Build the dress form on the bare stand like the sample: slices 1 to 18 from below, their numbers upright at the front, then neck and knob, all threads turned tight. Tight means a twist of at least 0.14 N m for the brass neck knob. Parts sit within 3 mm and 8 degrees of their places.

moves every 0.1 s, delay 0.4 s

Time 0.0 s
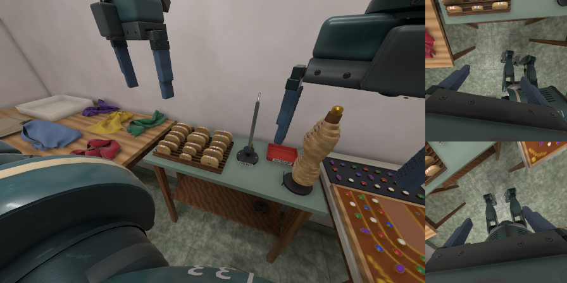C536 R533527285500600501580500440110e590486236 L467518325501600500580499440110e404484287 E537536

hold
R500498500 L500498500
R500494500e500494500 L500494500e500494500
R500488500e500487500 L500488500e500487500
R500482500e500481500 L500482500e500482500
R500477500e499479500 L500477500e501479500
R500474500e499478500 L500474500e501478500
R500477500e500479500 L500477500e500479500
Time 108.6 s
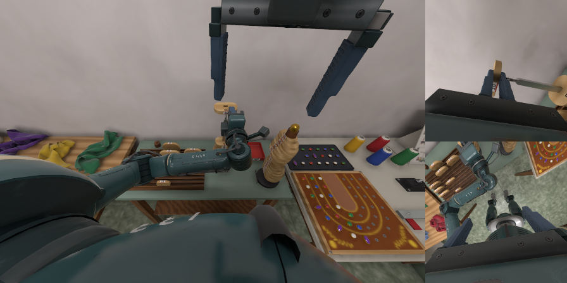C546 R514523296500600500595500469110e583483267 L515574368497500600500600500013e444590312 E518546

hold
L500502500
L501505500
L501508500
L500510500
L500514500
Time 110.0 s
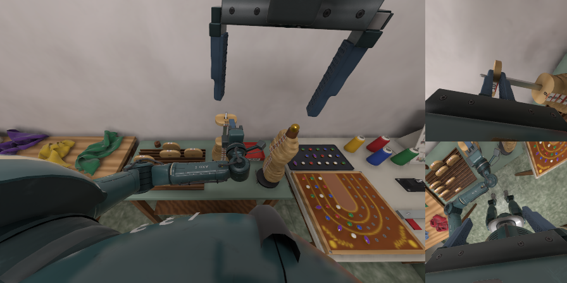C546 R514523296500600500595500469110e583483267 L516593368497499600500600501013e443595306 E518546

L501517500
L501509500
hold
hold
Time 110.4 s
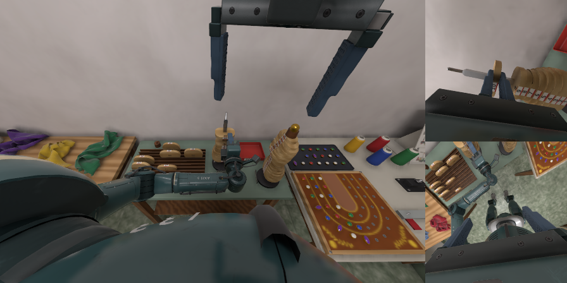C546 R514523296500600500595500469110e583483267 L516610368497500600500600500013e444598302 E518546

hold
hold
L501499500500500500510
L501499500500500500508
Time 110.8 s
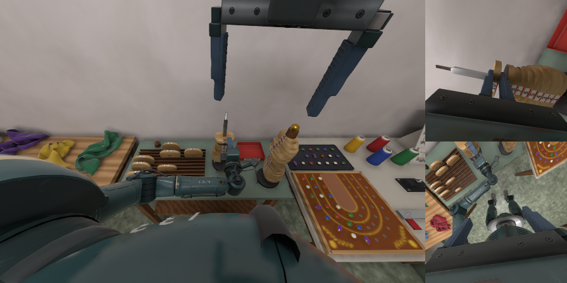C546 R514523296500600500595500469110e583483267 L516614368497500600500600500013e445599301 E518546

hold
hold
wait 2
L499499493
L498500479
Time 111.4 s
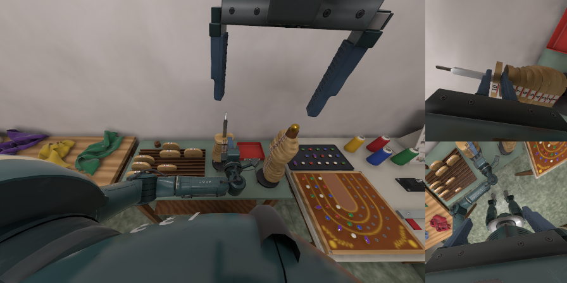C546 R514523296500600500595500469110e583483267 L516614367497500600500600500021e445599301 E518546

L490502474495500500500
L474507481486500500500e470500496
L459511491478500500500
L449513496472500500500
L443514497469500500500
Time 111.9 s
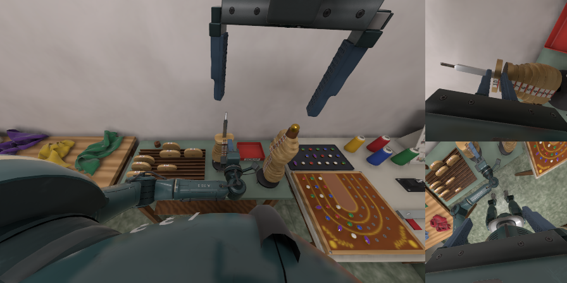C546 R514523296500600500595500469110e583483267 L514614360497503600500600497021e442600299 E518546

L441514497469500500500e443476499
L439515498471500500500e443468499
L438515500473500500500e445463497
L437515500475500500500e449458494
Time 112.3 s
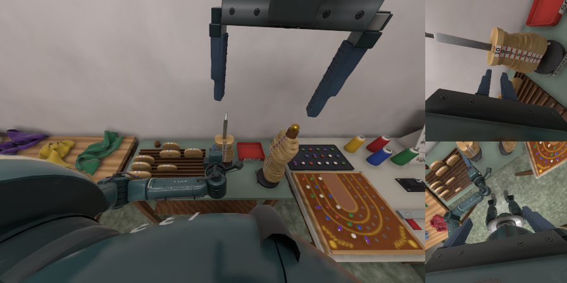C546 R514524296500600500595500469110e583483267 L493619357498542591500591458021e420596298 E518546

L439514501476500500500
L439514501476500500500
L438513501477500500500
L437512500477500500500
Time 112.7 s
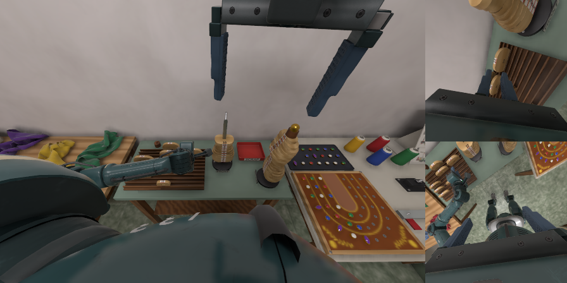C546 R514523296500600500595500469110e583482267 L469624357499572570500570428021e401585297 E518546

L438511500476500500500
L440511501477499500500
L442510500478500500500
L451514499481500500500
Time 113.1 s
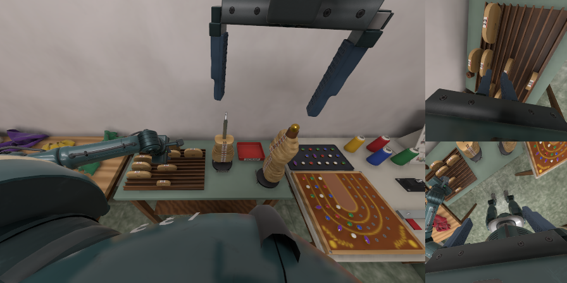C546 R514523296500600500595500469110e583483267 L438630357499593537500537407021e382561292 E518546

L467522499487500500500
L484523499493501500500
L494516499
L499508500
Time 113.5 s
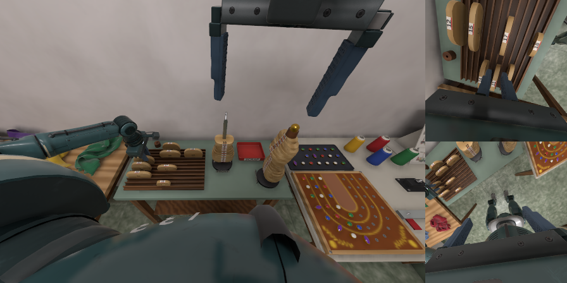C546 R514523296500600500595500469110e583483267 L416634358500600509501509400021e379556291 E518546

hold
hold
hold
hold
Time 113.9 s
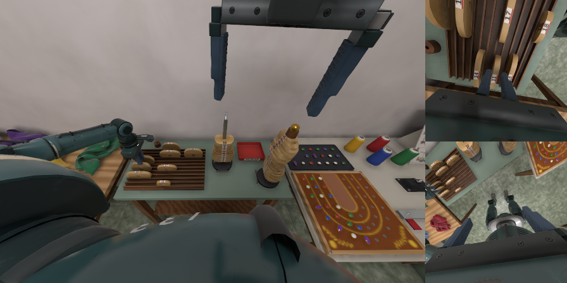C546 R514523296500600500595500469110e583483267 L409642358500600500500500400021e382560293 E518546

hold
L500509500
L501517500
L501517500
L500511500
hold
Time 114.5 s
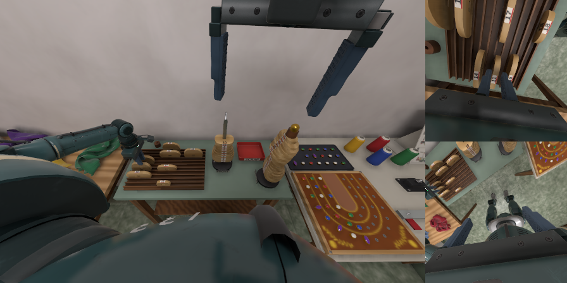C546 R514523296500600500595500469110e583483267 L409643358500600500501500400021e382560293 E518546

L500502499
hold
L500500500
L500500500500499500487
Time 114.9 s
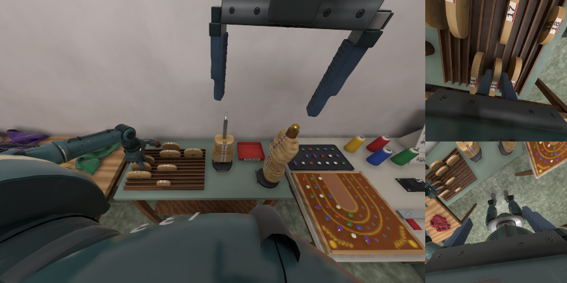C546 R514523296500600500595500469110e583483267 L409649358500600500501500400021e384564294 E518546

hold
L500500500500500500500
hold
hold
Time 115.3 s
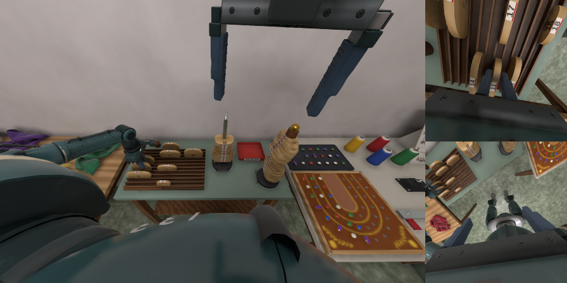C546 R514523296500600500595500469110e583483267 L409649358500600500501500400021e384564294 E518546

hold
L500500500500500500504
hold
L500497501
L500483501501500500500
L502467501504500500500
L512456503512500500500
L525453505520500500500
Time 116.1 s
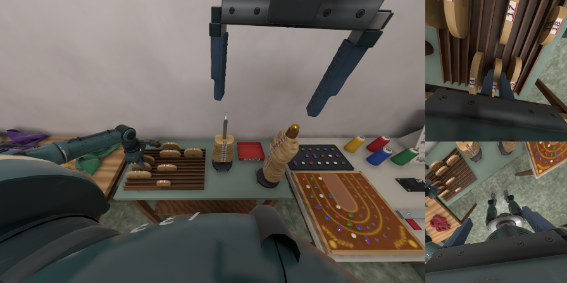C546 R514523296500600500595500469110e583483267 L409649358500600500501500400013e384564294 E518546

L539455505524500500500
L549458505526500500500
L553459505527500499500
L554459506527500499500
